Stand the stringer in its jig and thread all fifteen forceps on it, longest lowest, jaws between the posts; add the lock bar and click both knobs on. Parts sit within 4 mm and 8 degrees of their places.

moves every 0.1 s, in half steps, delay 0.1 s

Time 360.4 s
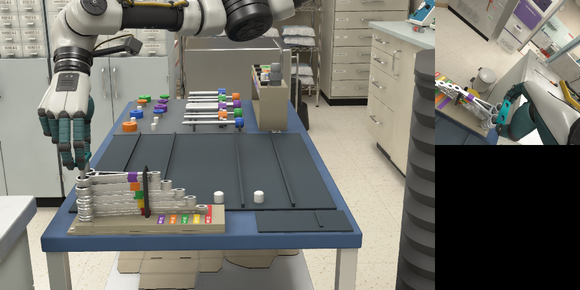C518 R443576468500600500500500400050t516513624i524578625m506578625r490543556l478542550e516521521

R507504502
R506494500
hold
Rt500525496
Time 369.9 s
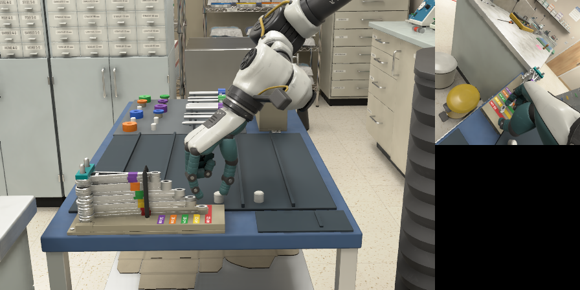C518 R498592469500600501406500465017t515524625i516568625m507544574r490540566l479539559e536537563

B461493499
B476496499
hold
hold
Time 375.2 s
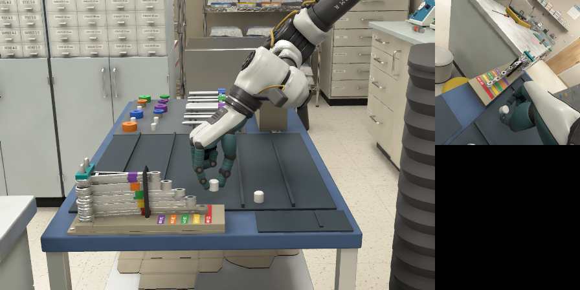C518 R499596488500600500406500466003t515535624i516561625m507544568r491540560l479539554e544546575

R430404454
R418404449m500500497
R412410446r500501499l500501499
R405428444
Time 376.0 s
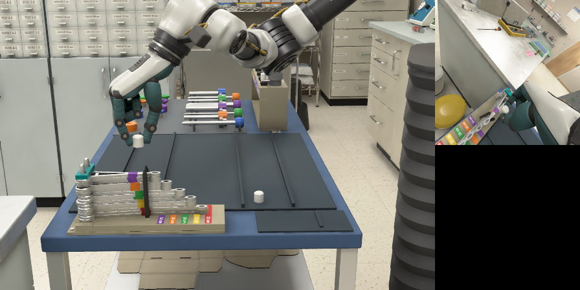C518 R466568469501600500406501466003t515535624i516561625m507545563r490542556l478541551e532542546

R466498479
R488498492
hold
hold
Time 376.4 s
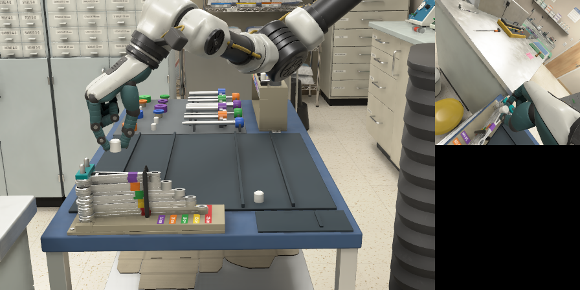C518 R459568465500600500406500466003t515535624i516561625m507545563r490542556l478541551e533542533

hold
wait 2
R503496503
hold
hold
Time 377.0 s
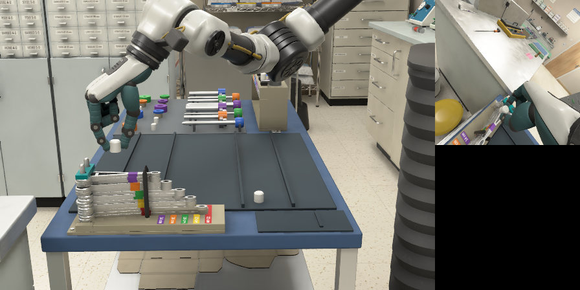C518 R459568465500600500406500466003t515535624i516561625m507545563r490542556l478541551e533543533

R504496502500498500500
hold
hold
R498496501
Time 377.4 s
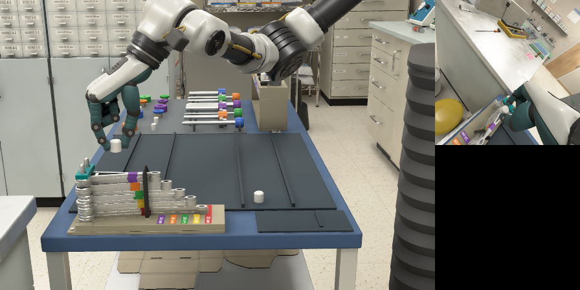C518 R459568465500600500406500465003t515535624i516561625m507545563r490542556l478541551e533542533

R493498501
R474500501
R457502502
R443506501
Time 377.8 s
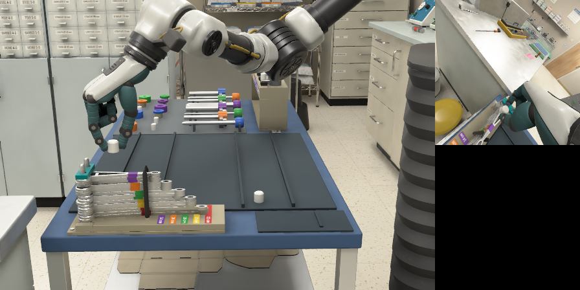C518 R457569465500600500406500465003t515535624i516561625m507545563r490542556l478541551e533542532

R440512501
R453516500
R473518502
R490512503
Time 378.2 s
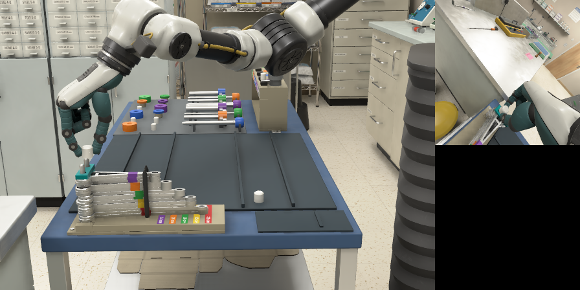C518 R447571465501600500406501465003t515535624i516561625m507545563r490542556l478541551e531538524

R498506504
hold
R503498500
hold
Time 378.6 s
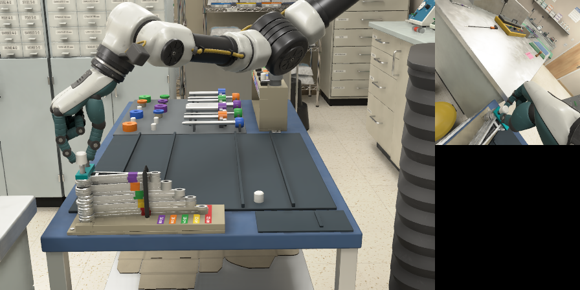C518 R445574465500600500406500465003t515535624i516561625m507545563r490542556l478541551e532537523

hold
hold
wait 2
R505494503
hold
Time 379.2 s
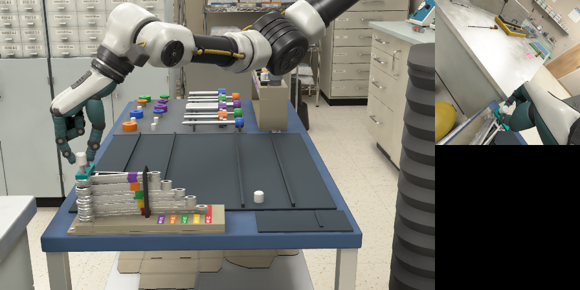C518 R445574465500600500406500465003t515535624i516561625m507545563r490542556l478541551e532537523

hold
R503494503
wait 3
R504498502
R504500502
R504502502
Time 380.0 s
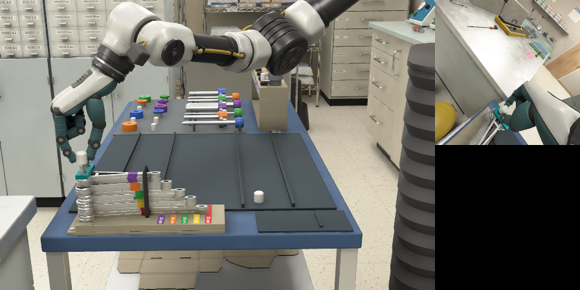C518 R445574465500600500406500465003t515535624i516561625m507545563r490542556l478541551e532537523

R503504500
R503504500
R503504500
R504504502
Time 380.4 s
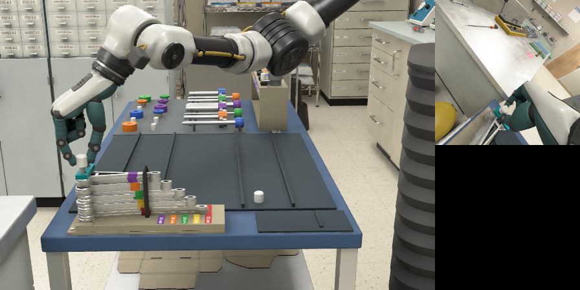C518 R445575465500600500406500465003t515535624i516561625m507545563r490542556l478541551e532538523

R504504502
hold
hold
hold
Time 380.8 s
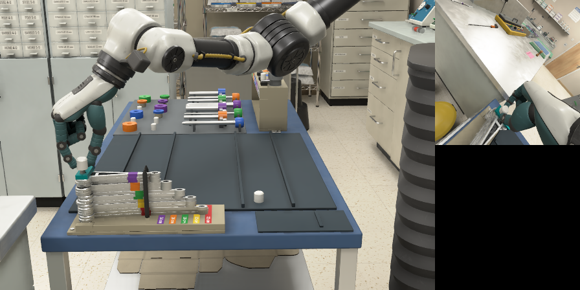C518 R445576466500600500406500465003t515535624i516561625m507545563r490542556l478541551e532538523

hold
hold
R506500500
R504502499t504517494r500501499
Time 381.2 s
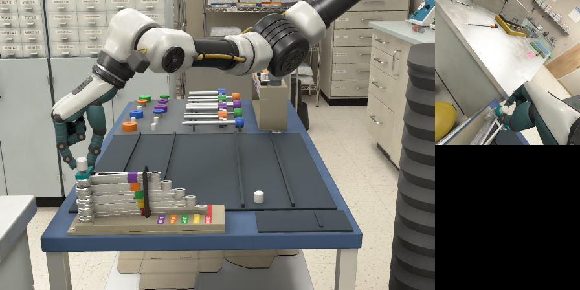C518 R445576466500600500406500465003t515535624i516561625m507545563r490542556l478541551e532538523

R504506499
R503506500
R504506502
R504506502
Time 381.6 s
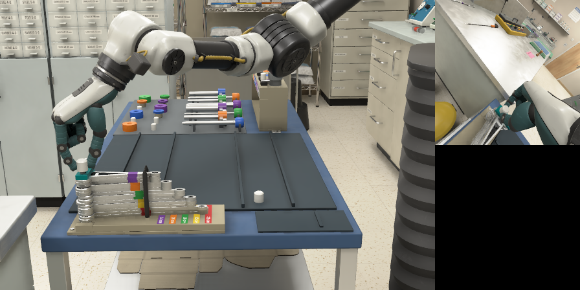C518 R445577465500600500406500465003t516535624i516561625m507545563r490543556l478541551e532538523

hold
hold
R504500499
R504496499
R504492499
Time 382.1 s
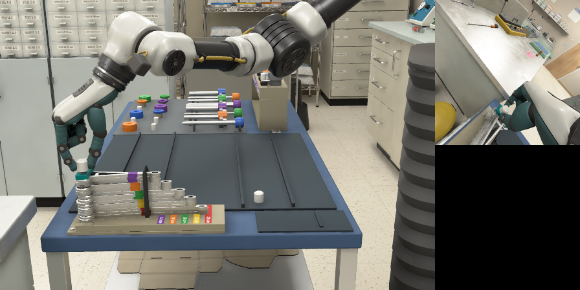C518 R445577466500600500406499465003t516535624i516561625m507545563r490543556l478541551e532538523

R504490499
hold
hold
R504490502t502517495i503482494
hold
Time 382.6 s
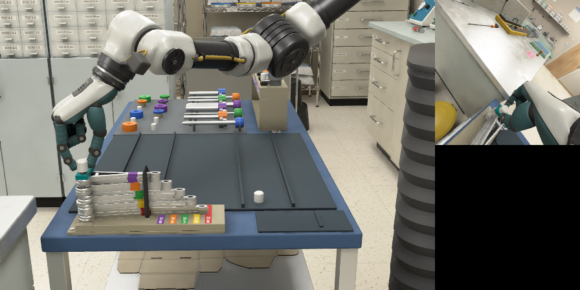C518 R445577465500600500406500465003t516535624i516561625m507545563r490543556l478541551e532538523

hold
R503494500t501509497i501491497
Rt500500499i499500500
Rt500498500i500502500
Rt500496500i500504500
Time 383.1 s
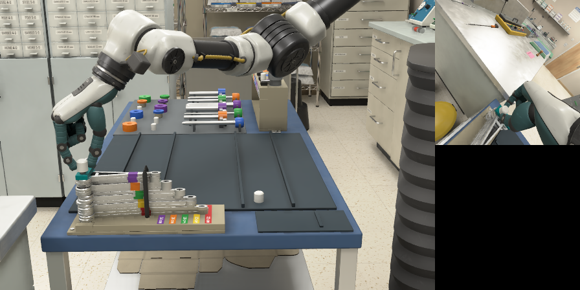C518 R445577465500600500406500465006t515533625i515562626m507545563r490543556l478541551e532538523

R504490502t500491500i500508500m500500502r500499502l500499501
R505484503i500507499m500500504r500496503l501497503
R511470504t500495500i500503500m500498507r500498506l501498505
R522462505500498500500m499498508r500499504
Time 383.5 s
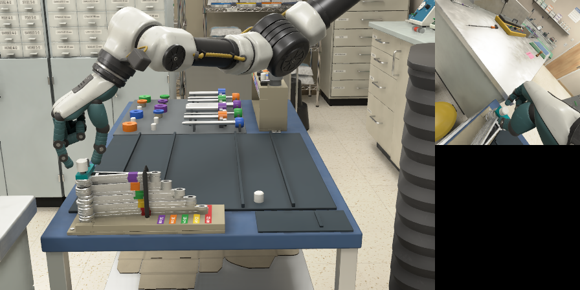C518 R445575465500600500406500465017t515525625i515570625m507545566r490540558l479539553e532538523

R548460507500494500500m499499507r500500503
R574466510500488500500m500500502r500500502l500501503
R605480516500484500500m500501502r500500502l500500504
R625490520500482500500r500500502l500500503
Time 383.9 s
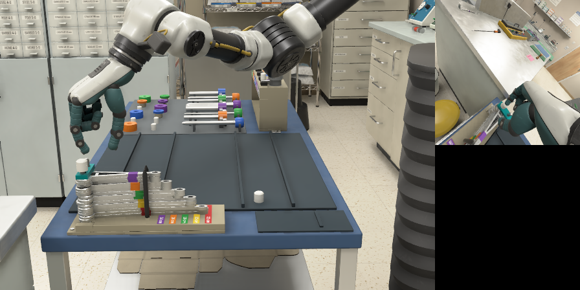C518 R454569466499600500408499461017t515524625i516569626m506543573r490540562l479539557e531540531

R634506525500482500500r500500502
R632518530500482497500r500500502
R629534535500482497500r500500502
R624546539500484497500
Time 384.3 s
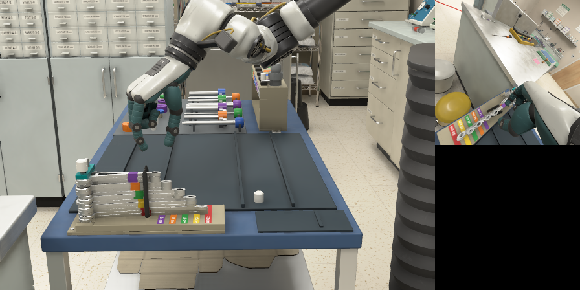C518 R478571471499600500413499451017t515524625i516569626m506544574r490540565l478539559e531540554

R623554543500484497500
R620558546500484497500
R615556549500484497500
R612556549500486497500
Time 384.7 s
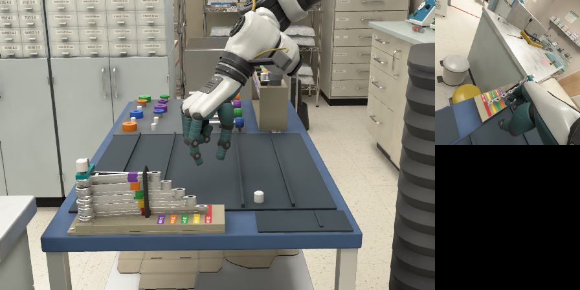C518 R497580478499600500418499443017t515524625i516569626m506544574r490540566l479539559e530528573

R600548544502488499500
R582542535499490498500
R556526523
R533516514500496500500
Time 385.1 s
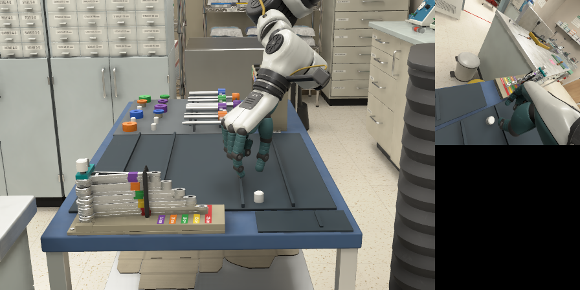C518 R517590488500600499423499436017t515524625i516569626m506544574r490540566l479539559e535527583

hold
R504502499
hold
hold
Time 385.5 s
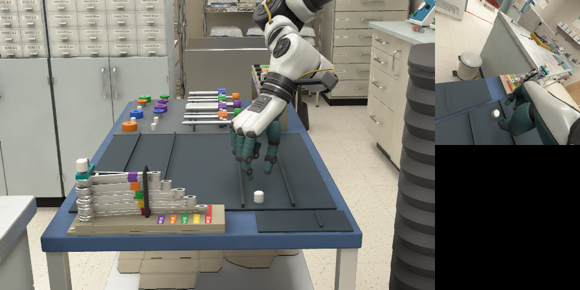C518 R520591490500600500424499435017t515524625i516569626m506544574r490540566l479539559e539531586

hold
hold
R503502497
R502508499
R500526497
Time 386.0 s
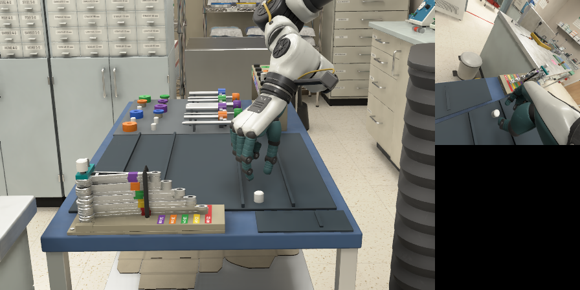C518 R520591490500600500424500435017t515524625i516569626m506544574r490540566l479539559e539531586

R500540494
R502548493
R505542493
R503530495
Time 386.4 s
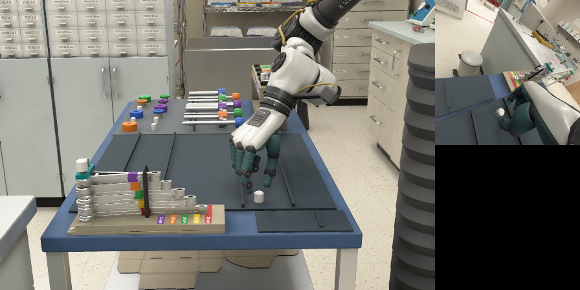C518 R519599489500600500424500436017t515524625i516569626m506544574r490540566l479539559e550544585

R500516497
R500504497
hold
hold
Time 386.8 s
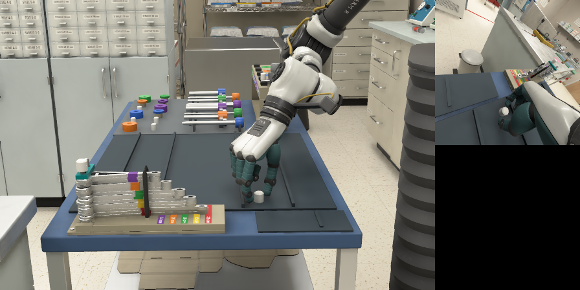C518 R519602489500600500424500435017t515524625i516569626m506544574r490540566l479539559e556550584

hold
hold
hold
R499500496
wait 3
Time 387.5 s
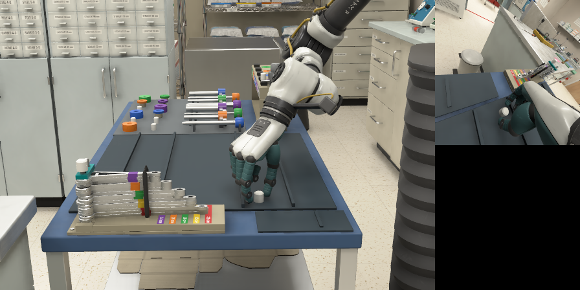C518 R519602489500600500424499435017t515524625i516569626m506544574r490540566l479539559e556550584

R503498497t500505500i500495500
Rt500506500i500494500
Rt500506500i500494500
Rt500506500i500493500
Rt500505500i500494500
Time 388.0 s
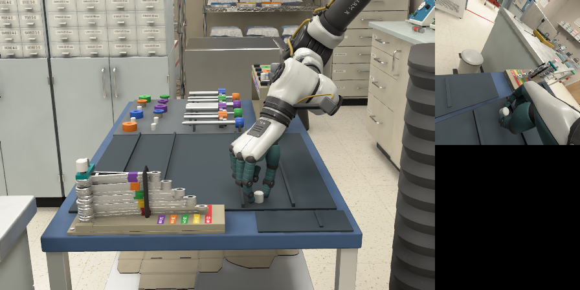C518 R519602489500600500424499435009t515530625i516564626m506544574r490540566l479539559e556550584

hold
Rt500507498i501493498
Rt501513495i502487495m500500497r500500497l500500498
Rt502518493i503482493l501500497
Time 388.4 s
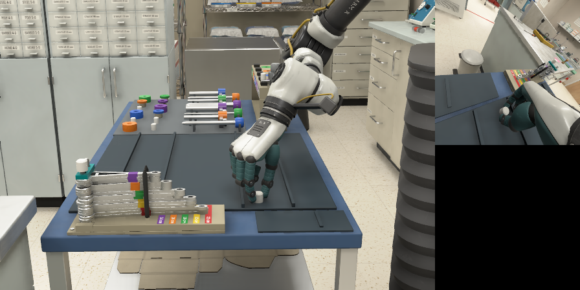C518 R519602489500600500424499435006t515532625i515561627m506544574r490540566l479539559e556550584

R500496497m500500497r500500497
R500490497t502519494i503483494m500500497r500500497l501501498
R499478496m500500497r500500497l501500498
R493464495t502518494m500500497l500500498
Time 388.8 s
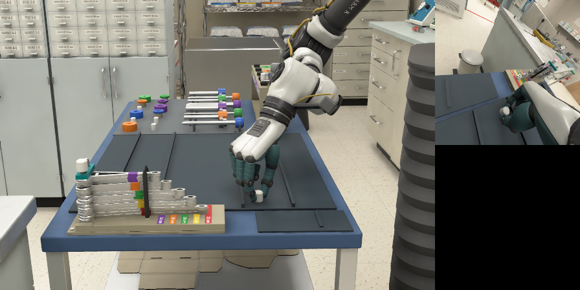C518 R519602489500600500424500436004t515533624i516560626m506544571r490540563l479539557e556550584

R474450491500504500500i503482493m500500497r500500497l500500498
R452440483500508500500
R424440475500514500500t503518494m500500497r500501497l500501498
R403442469502516499500
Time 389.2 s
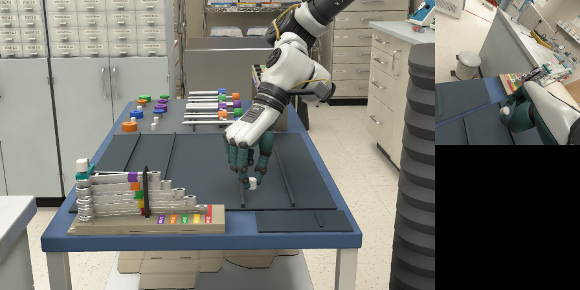C518 R515594487500600499422499437004t514533624i516560626m506544567r491540559l479540554e543539584

R388444466502520499500m500500497r499501498l500501498
R382444466501520502500
R382446466500520503500
R384446468501520502500m500501499r500502499l500501499
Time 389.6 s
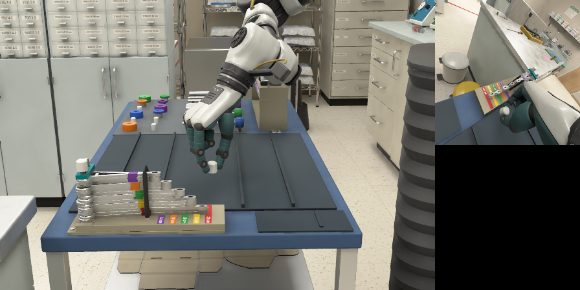C518 R495584482500600500415500447004t515533624i516560626m506544564r490541557l478541552e529524575

R385446469500520500500
R386448468500520500500
R399454470501518502500
R414460473501514502500
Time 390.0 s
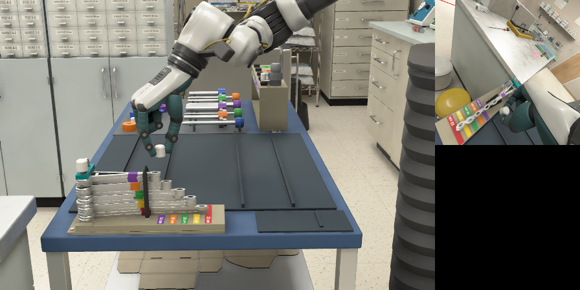C518 R473574476501600500409501458004t515533624i516560626m507545563r490543556l478542551e529535560

R443472482501510502500
R468482490
R489492496
hold
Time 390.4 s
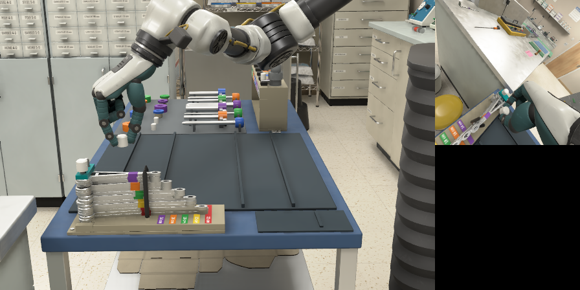C518 R460569472501600500406501465004t515533624i516560626m507545563r490543556l478542551e530539545

hold
hold
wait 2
R504496502
hold
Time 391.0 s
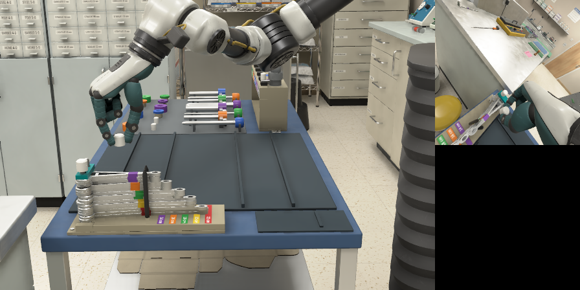C518 R459569472500600500406501465004t515533624i516560626m507545563r490543556l478542551e530539544

hold
hold
R497498500
R492498499
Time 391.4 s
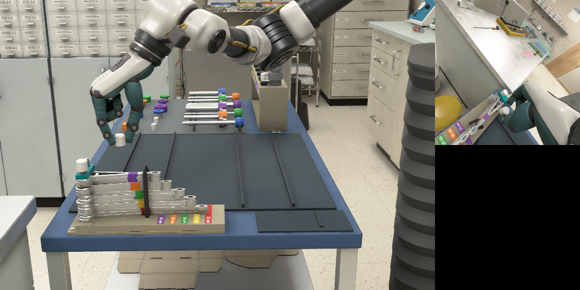C518 R460568472500600500406501465004t515533624i516560626m507545563r490543556l478542551e530539544

R473500499
R453502500
R438508500
R439514502
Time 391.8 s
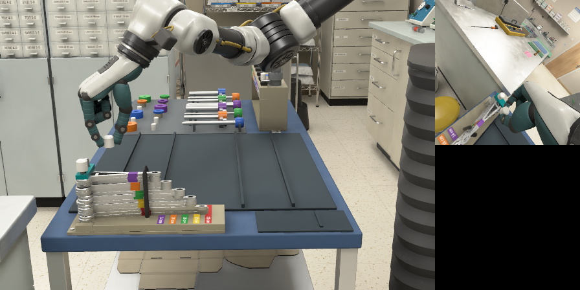C518 R453569472501600500406501465004t515533624i516560626m507545563r490543556l478542551e530539540

R456516501
R474516501
R491510502t504518494
R500504503
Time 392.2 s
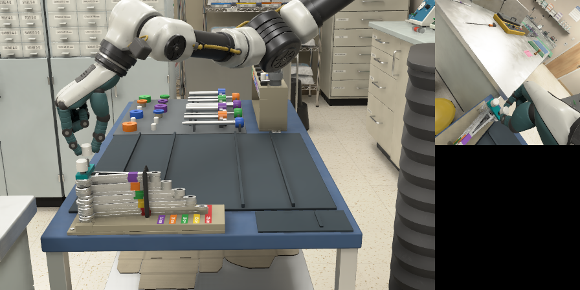C518 R445573472501600501406501465004t515533624i516560626m507545563r490543556l478542551e530537532

R503500503
R504498502498502501500
hold
hold
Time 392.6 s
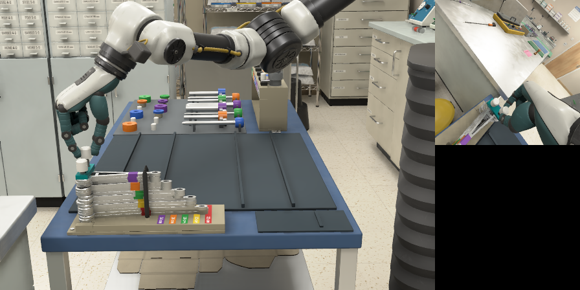C518 R445574472500600500406500465004t516533624i516560626m507545563r490543556l478542551e530538532

hold
hold
hold
R503494503
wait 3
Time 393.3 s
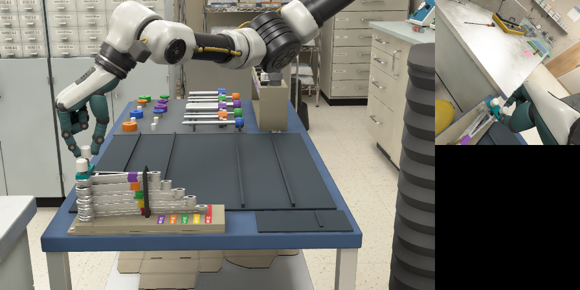C518 R445574473500600500406500466005t516533624i516560626m507545563r490543556l478542551e530538532

hold
R503498500
R503500500
R503502500
R503502500
R504502502t502518494
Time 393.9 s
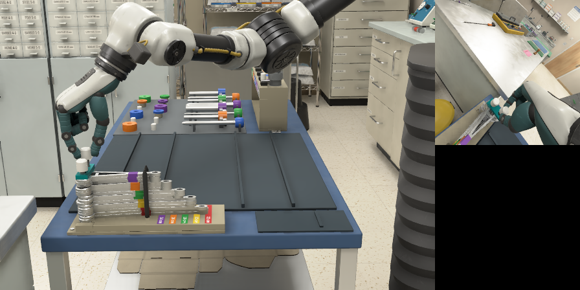C518 R445574472500600500406500466004t516533624i516560626m507545563r490543556l478542551e530538532

R504502502
R504504502
R503504500
R503504500
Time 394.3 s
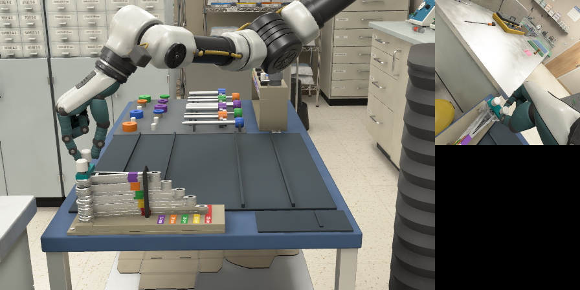C518 R445576473500600500406500466004t516533624i516559626m507545563r490543556l478542551e530538532

hold
hold
hold
R504498499
R504502499
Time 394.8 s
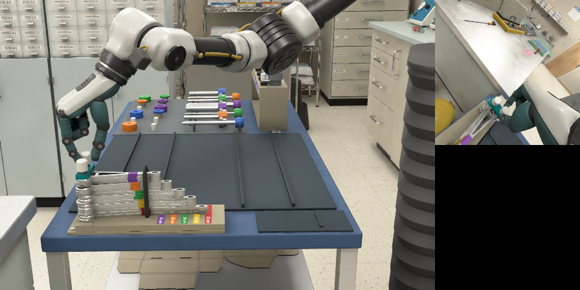C518 R445576473500600500406500466004t516533624i516559626m507545563r490543556l478542551e530539532

R503504500
R503506500
R503506500
R504506499
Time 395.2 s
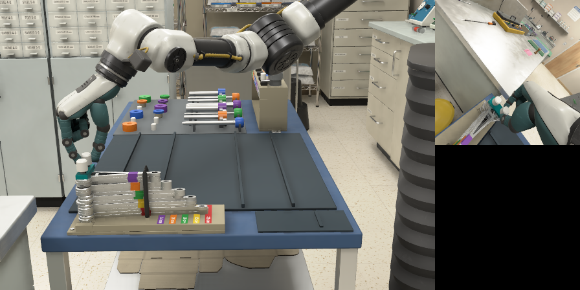C518 R445577473500600500406500466004t515533624i516559625m507545563r490543556l478542551e531539532

R504506499
hold
R504500499
R504496499
R504492499
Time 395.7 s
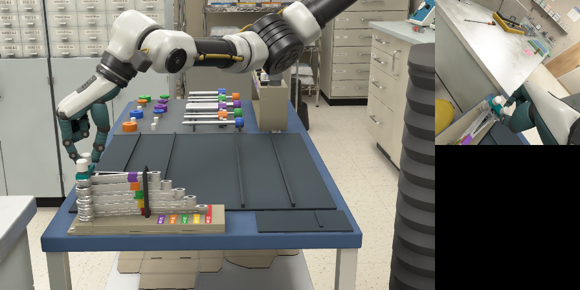C518 R445577473500600500406500466004t515533624i516559625m507545563r490543556l478542551e531539532

R504490499
R504490499
R503490500
hold
hold
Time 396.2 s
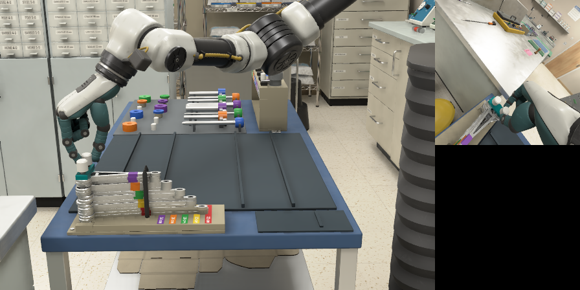C518 R445577472500600500406500466005t515533624i516559625m507545563r490543556l478542551e530539532

R503494500t502514496i502487496
Rt501505499i501496499
Rt500499500i500501500
Rt500497500i499503500
R504488502t500495500i499504500
R507478502t500486499i499515499m500498503r500498504l500498504
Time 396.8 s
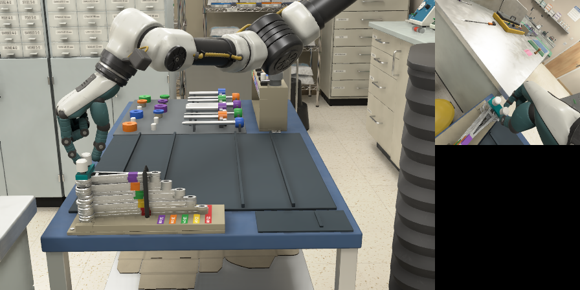C518 R445577472500600500406500466008t515530625i516562626m507545563r490543556l478542551e530539532

R517460504t500489500i500512500m500499503r500499504l500499503
R531444508t500493500m500499507r500498507l501498506
R560432515m500500506l500500503
R585428523m500500506r500500504l500500503
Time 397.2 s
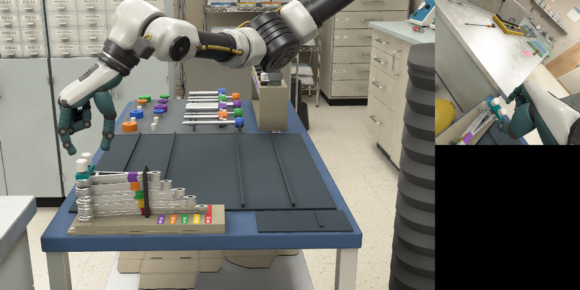C518 R447571473500600500406500466025t515519625i515574626m507544567r490541560l478540554e529538535

R599436524m500500505r500500502l500500502
R592446522r500500502
R567466514r500500502
R541480508l500500501
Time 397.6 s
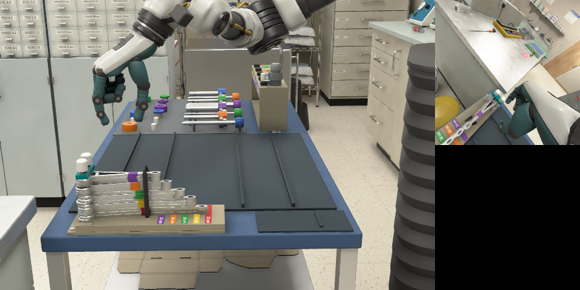C518 R462560477499600500406499466025t515519625i515575626m507544574r490540564l478540558e525530554

R517492501r500500501
hold
Rl501499501
hold
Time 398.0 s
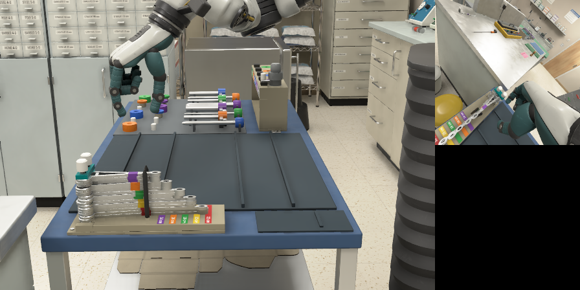C518 R467557478500600500406500466025t515519625i515575626m507544574r490540566l478540559e523524560

hold
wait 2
R502498499
hold
hold
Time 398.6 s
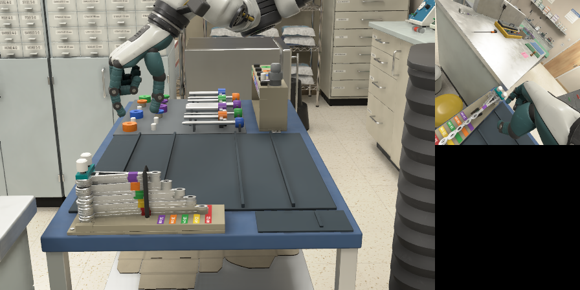C518 R467557478500600500406500465025t515519625i515575626m507544574r490540566l479539560e523524560

hold
hold
hold
hold
